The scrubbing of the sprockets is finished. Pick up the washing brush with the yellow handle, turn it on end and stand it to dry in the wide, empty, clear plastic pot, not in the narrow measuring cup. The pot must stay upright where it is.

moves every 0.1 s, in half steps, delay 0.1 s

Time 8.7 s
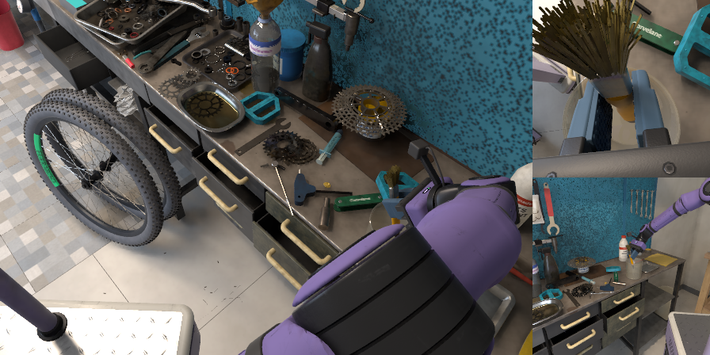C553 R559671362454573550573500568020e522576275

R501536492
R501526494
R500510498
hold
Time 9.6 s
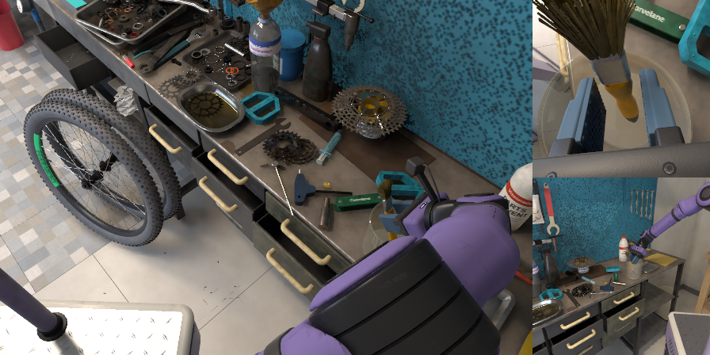C553 R560677361454573550574500568031e525580275

R498494498
R501478492
R508458487
R513438482
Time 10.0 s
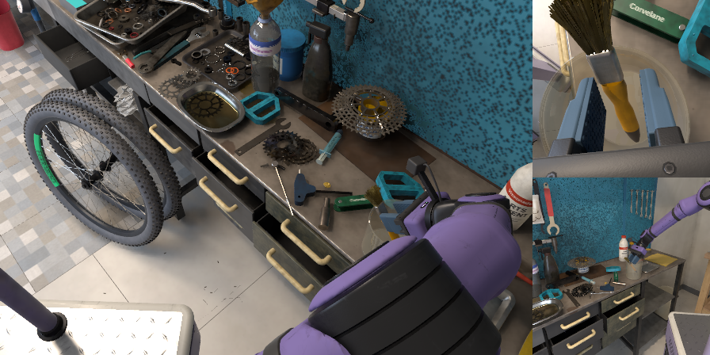C553 R560674360454573550574500568031e524577274

R517426477500500500539
R519416475
R521416475
R516424479
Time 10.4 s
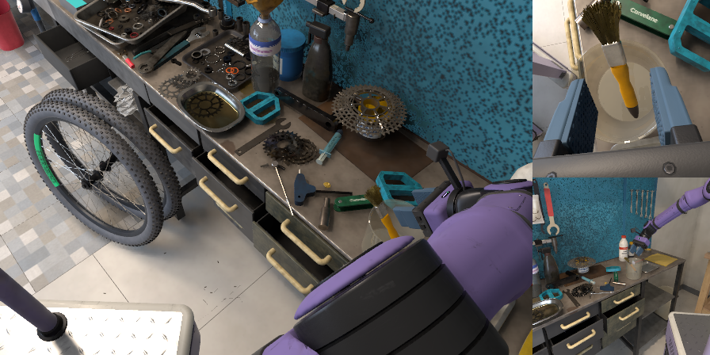C553 R565658356454573550574500568067e520570269

R514432480
R511444484
R510456488
R505474493
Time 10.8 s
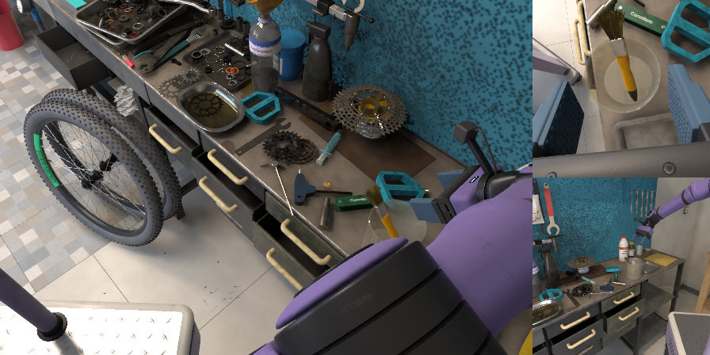C553 R568644352454573550574500568070e517566266

hold
hold
hold
R496498499
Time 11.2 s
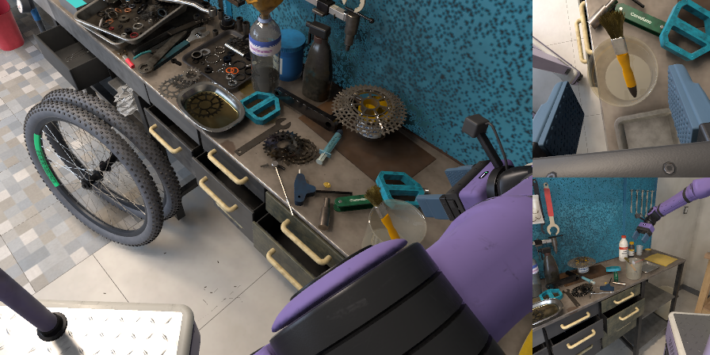C553 R569642351454573550574500568070e517565266

hold
hold
hold
hold
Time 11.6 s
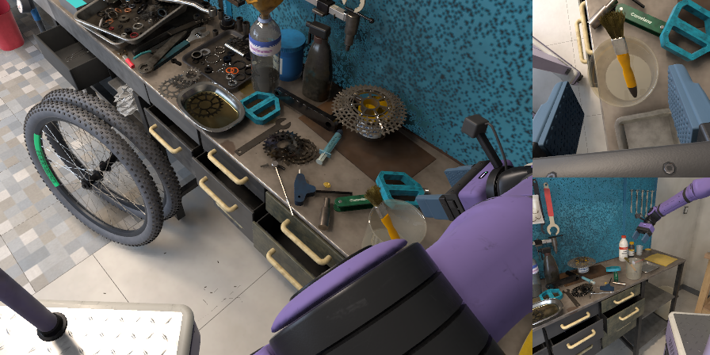C553 R569642351454573550574500568070e517565266

hold
hold
hold
hold
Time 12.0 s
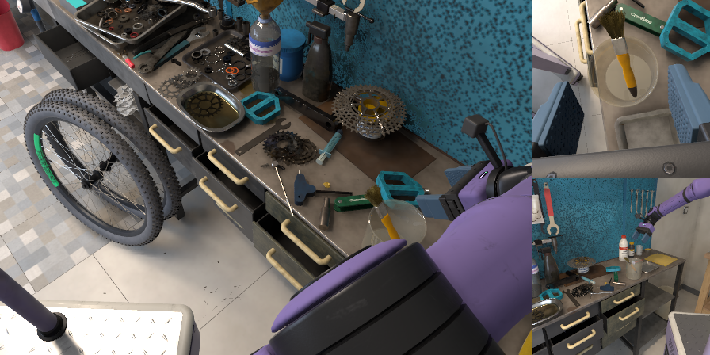C553 R569642351454573550574500568070e517565266

done
